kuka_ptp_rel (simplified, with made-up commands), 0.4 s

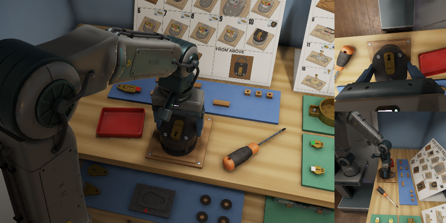R joints 4 6 -14 120 2 54 -20, 426 -113 909, 0 0 -100, -1 100 0, 88. Torso joints 384. Camera -93 -257 1584, 63 21 -75, 25 -97 -6

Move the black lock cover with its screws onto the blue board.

PTP_REL {A1 4.37, A2 7.24, A3 -1.77, A4 -12.22, A5 2.35, A6 5.26, A7 -6.38}
GRIP(77.8)
